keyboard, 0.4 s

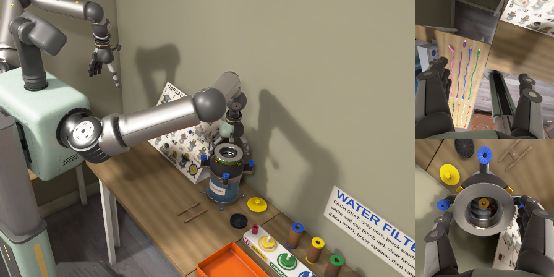R 152 968 1205, -1 100 0, -100 -1 -1, 126, tips 0 -73 145, 23 71 147, 0 71 147, -23 71 147. L -378 853 1517, 0 100 -1, 76 0 -65, 126, tips 0 76 145, 23 -74 147, 0 -74 147, -23 -74 147. Base. Camera 1201, 4 60 80, 100 -7 0

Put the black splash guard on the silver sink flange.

R> d9 r30 s20
